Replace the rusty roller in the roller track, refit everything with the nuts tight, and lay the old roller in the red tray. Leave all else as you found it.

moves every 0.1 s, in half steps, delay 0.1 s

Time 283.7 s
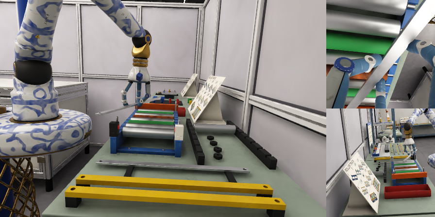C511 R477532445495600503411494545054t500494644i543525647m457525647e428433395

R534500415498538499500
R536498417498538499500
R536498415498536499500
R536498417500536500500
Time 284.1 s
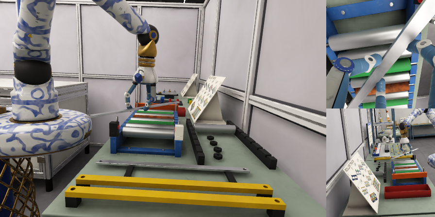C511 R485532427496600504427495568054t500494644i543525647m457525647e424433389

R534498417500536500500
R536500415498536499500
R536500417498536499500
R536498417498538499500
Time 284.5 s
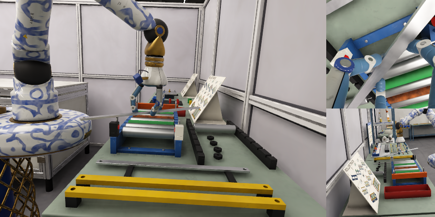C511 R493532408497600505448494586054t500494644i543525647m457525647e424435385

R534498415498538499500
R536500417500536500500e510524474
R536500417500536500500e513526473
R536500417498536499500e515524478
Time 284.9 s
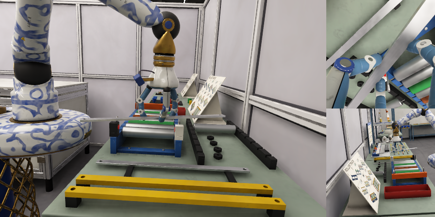C511 R501532390498600506475494597054t500494644i543525647m457525647e426440380

R531508422498536499500
R529520428498534499500
R524540447498524499500
R515560469498512499500
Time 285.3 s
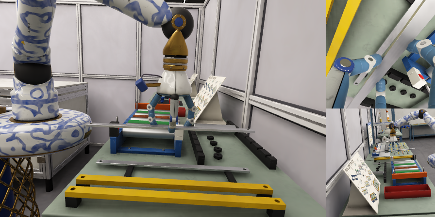C511 R507536373499600505501495600054t500494644i543525647m457525647e430446375

R507572488499506497500
R503572499
R499566502
R499558502
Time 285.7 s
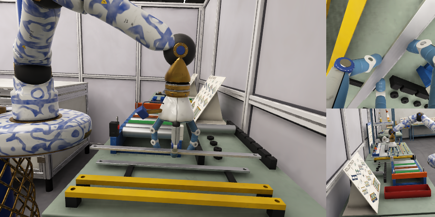C511 R509551370500600505505495600054t500494644i543525647m457525647e435454371

R499544502
R499530502
R499514502
hold
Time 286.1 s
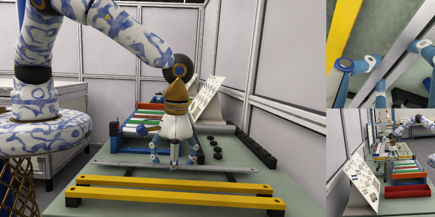C511 R509560370500600505505495600054t500494644i543525647m457525647e438458370

hold
hold
R500508500
R500518500
R500520500
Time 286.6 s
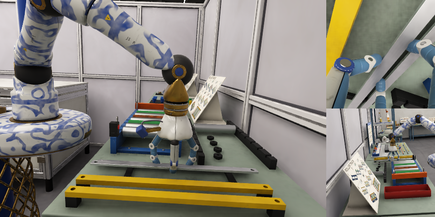C511 R509561370500600505505495600054t500494644i543525647m457525647e438458370

R500516500
R500510500499500502500
R498508499
hold
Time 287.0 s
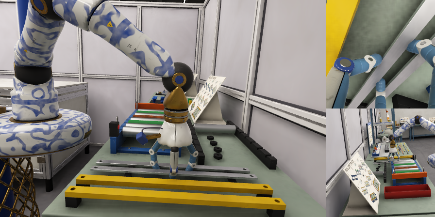C511 R509565370500600505505495600054t500494644i543525647m457525647e439460370

R500500500
hold
hold
Rt500497500i508505500m492505500
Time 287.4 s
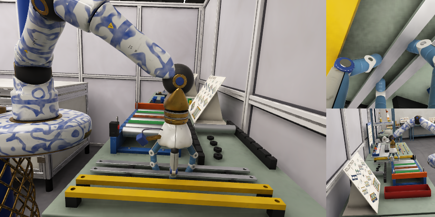C511 R509566370499600505505496600054t500494644i543525647m457525647e440461370

Rt500496500i509505500m491505500
Rt500495500i510505500m490505500
R500500500i509505499m491505499
Rt500499501i504502499m496503499
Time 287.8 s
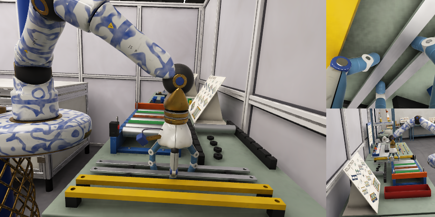C511 R509566370499600505505496600070t500489644i552529647m449529647e440461370

Rt500500502i501501500m499501500
hold
hold
Rt500500501i499500500
hold
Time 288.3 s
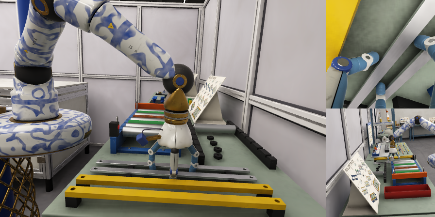C511 R509566370499600504505496600074t500488647i554531647m446531647e440461370

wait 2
R500474500t500487501i481489500m519489500e488492497
R500444500t500466500i486492500m514492500
R498418499t500464500i493496500m507496500
R500402500t500473499
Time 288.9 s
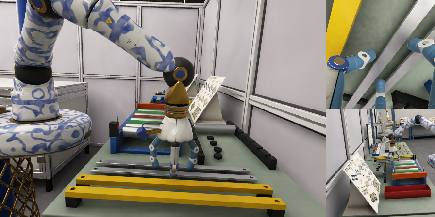C511 R509560370500600504505496600065t500476648i542524647m458524647e437458370

R500392500
R495394502502502501500
R483404521502516501500
R468418543500534500500
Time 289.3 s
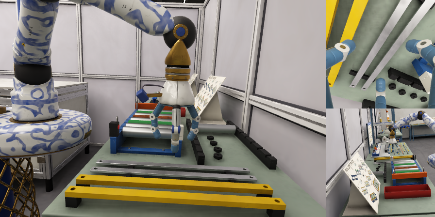C511 R508537370500600505505495600085t500450647i543525647m457525647e432448374

R448450565499550502500
R434482579499562502500
R430500584501568503500
R429504586501568503500e455450568
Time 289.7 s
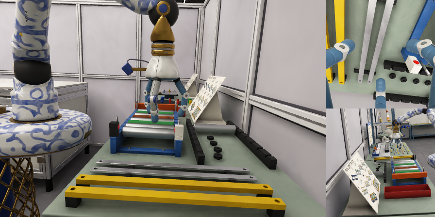C511 R498526383502600503539497592085t500449647i544525647m456525647e421433386

R429506586500568504500e456456571
R430508584501568503500
R429506586501570503500
R429506586500568504500
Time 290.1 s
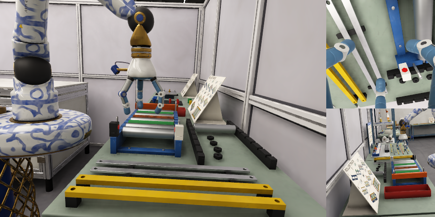C511 R483527402503600501580497560085t500449647i544525647m456525647e411423403

R432506583500566504500
R436506578501564503500
R447506563503552503500
R460504546503538503500
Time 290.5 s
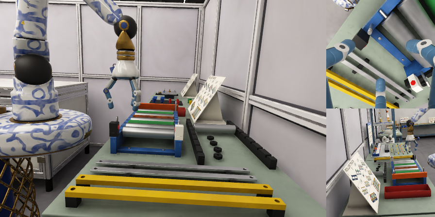C511 R468528420501600499599499514085t500449647i544525647m456525647e401418420

R479502524502522501500
R494500509
hold
hold
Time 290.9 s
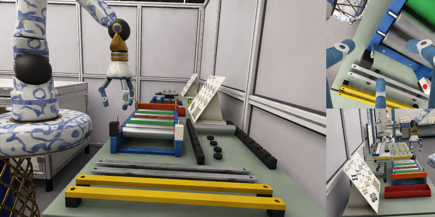C511 R463529426501600499600499496085t500449647i544525647m456525647e397418426

hold
B501505500
B504516500
B507527500
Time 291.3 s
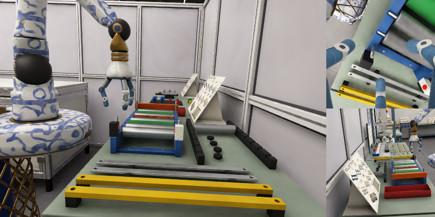C511 R463529427501600500600499496085t500449647i544525647m456525647e397418427

B509536499
B511543499
B512549499
B513552499
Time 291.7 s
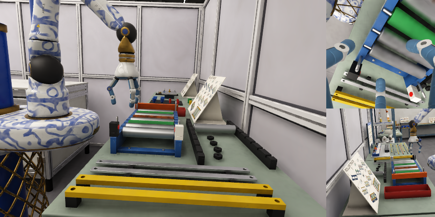C511 R468529441501600500600499496085t500449647i544525647m456525647e402418441

B513553500
B513551500
B511545499
B509538499
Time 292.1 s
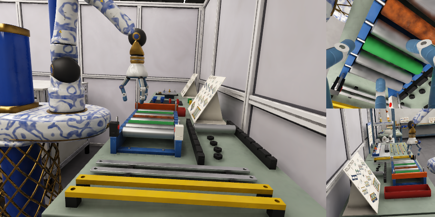C511 R474529464501600500600499495085t500449647i544525647m456525647e408418464

B508530500
B505519500
B502508500
hold
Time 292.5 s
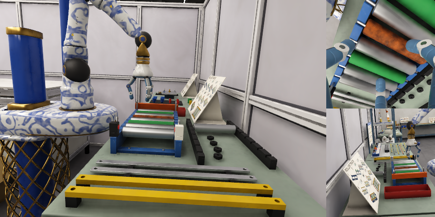C511 R479529477501600499600499495085t500449647i544525647m456525647e412418476

hold
hold
hold
hold
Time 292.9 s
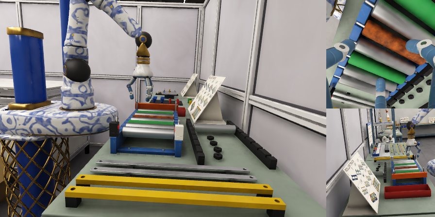C511 R479529477501600500600499495085t500449647i544525647m456525647e413418477

R501512503500500494500
R501526503500500489500
R501540503
R501548503500500496500
